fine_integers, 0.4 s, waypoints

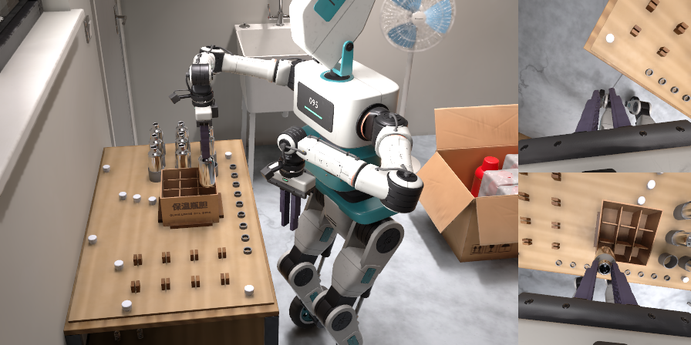R 450 -144 267, -1 0 -100, -34 -94 0, 27. L 363 239 206, 0 0 -100, 36 -93 0, 20. Base. Camera 1030 1347 1145, -39 -76 -51, -89 46 0
45005,-14416,26675,30942,-5432,-100,2693,36313,23893,20630,30886,5693,-6,1976,0,0,0

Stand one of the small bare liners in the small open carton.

45009,-14441,21109,30954,-5431,-73,2302,36302,23899,20623,30882,5696,-10,1976,1,-1,3
